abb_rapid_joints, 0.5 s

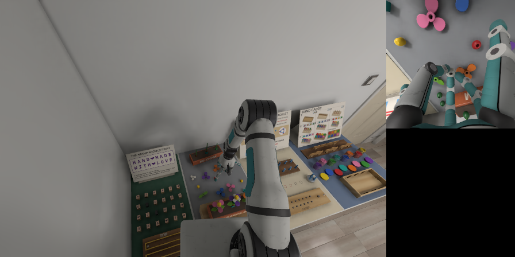R joints 7 59 102 0 18 -36, 548 -57 54, 0 0 -100, 87 50 0, 16, tips 0 -15 147, 102 -33 138, 10 14 147, -9 12 147, -102 -33 139. Torso joints 824. Base. Camera 23 182 1009, 69 -4 -72, -5 -100 0
MoveAbsJ [6.7,59.1,102.3,-0.1,18.3,-36.4], vmax, fine, tool0;
g_MoveTo 15.7;
Set_thumb [0.0,-15.2,146.9];
Set_index [102.4,-33.3,137.9];
Set_middle [10.1,13.5,147.4];
Set_ring [-9.2,12.4,146.9];
Set_little [-101.7,-33.2,138.6];
Set_torso [824.0];
Set_base [0.0,0.0,0.0];

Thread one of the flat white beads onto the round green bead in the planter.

MoveAbsJ [4.4,56.3,90.2,0.6,33.2,-32.1], vmax, fine, tool0;
g_MoveTo 0.9;
Set_thumb [0.0,-9.6,144.4];
Set_index [97.2,-31.6,141.1];
Set_middle [6.6,9.1,145.1];
Set_ring [-5.4,8.6,144.6];
Set_little [-102.0,-32.9,137.4];
Set_base [0.0,0.1,0.0];
